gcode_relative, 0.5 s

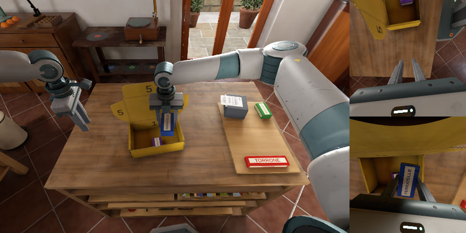R 584 -46 119, 0 0 -100, -14 -99 0, 57. L 570 280 191, -1 0 -100, -100 -4 1, 30. Base. Head -9 49. Camera 134 -10 687, 65 -10 -75, -15 -99 0

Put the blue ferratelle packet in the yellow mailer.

T1 G91 G1 X9.1 Y94.4 Z-4.9 A0.1 B-0.2 C8.0 S54.4
T2 G91 G1 X0.0 Y0.6 Z-0.2
